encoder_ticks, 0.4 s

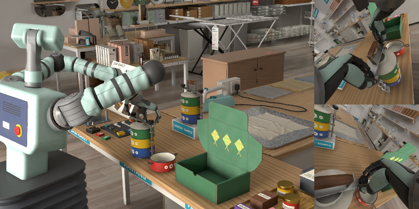R joints 114 59 -102 120 -144 106 -68, 503 -175 187, 18 12 -98, 57 -82 0, 28, tips 12 18 104, 18 59 105, 3 59 105. L joints 106 44 -91 91 116 -44 29, 528 -34 185, -17 -13 -98, -62 78 0, 26, tips 14 -20 104, 17 -59 105, 3 -59 105. Torso joints 221. Base. Camera -775 -1477 812, 68 67 -29, 69 -72 -4
3348,2721,890,3415,406,3257,1274,28,12,18,104,18,59,105,3,59,105,3250,2550,1011,3081,3371,1547,2378,26,14,-20,104,17,-59,105,3,-59,105,221,0,0,2048

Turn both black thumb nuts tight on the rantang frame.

3314,2830,904,3485,388,3043,1117,32,12,17,104,18,61,105,3,61,105,3398,2535,841,3186,3065,1596,2981,30,13,-18,104,17,-60,105,3,-61,105,221,0,0,2048
